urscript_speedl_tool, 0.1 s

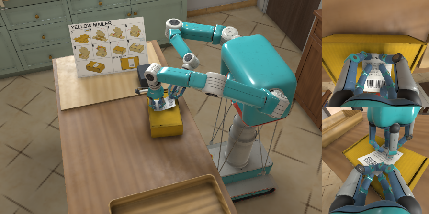R 35 1223 1198, -48 49 -73, -25 72 65, 0, tips 0 -6 122, 7 0 123, 0 7 122, -7 0 123. L -42 1237 1162, 5 100 0, -79 4 62, 26, tips 0 19 123, 20 0 123, 0 -20 123, -21 0 123. Base. Camera 1329, -1 73 68, 100 2 0

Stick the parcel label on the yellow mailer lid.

speedl(in_tool([0.005, -0.004, -0.006, 0.00, 0.00, 0.00]), a=5) # right
rq_move(251) # right
set_thumb([0.000, -0.017, 0.004]) # right
set_index([0.018, 0.000, 0.005]) # right
set_middle([0.000, 0.017, 0.004]) # right
set_ring([-0.025, 0.000, 0.004]) # right
speedl(in_tool([0.000, 0.000, 0.000, 0.00, 0.00, 0.00]), a=5) # left
rq_move(196) # left
set_thumb([0.000, 0.000, 0.000]) # left
set_index([0.000, 0.000, 0.000]) # left
set_middle([0.000, 0.000, 0.000]) # left
set_ring([0.000, 0.000, 0.000]) # left
set_base([0.000, 0.000, 0.00])
